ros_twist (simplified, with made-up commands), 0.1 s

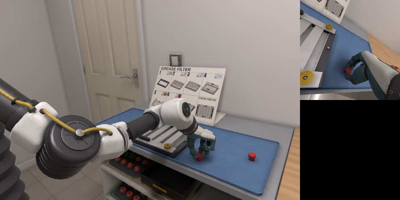R 443 -610 879, 0 0 -100, 78 -63 0, 16, tips 15 30 124, 24 61 126, 6 62 126, -10 41 64, -21 39 58. Base. Camera -164 -690 1284, 88 37 -30, 36 -93 -7

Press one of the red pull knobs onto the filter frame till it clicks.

twist: {linear: {x: 0.000, y: 0.001, z: 0.048}, angular: {x: 0.00, y: 0.00, z: 0.00}}
gripper: {position: 0.000}
thumb: {thumb_x: -0.004, thumb_y: -0.025, thumb_z: 0.012}
index: {index_x: 0.000, index_y: 0.000, index_z: 0.000}
middle: {middle_x: 0.000, middle_y: 0.000, middle_z: 0.000}
ring: {ring_x: 0.000, ring_y: 0.000, ring_z: -0.019}
little: {little_x: 0.006, little_y: 0.000, little_z: -0.012}
cmd_vel: {linear: {x: 0.000, y: 0.000}, angular: {z: 0.00}}
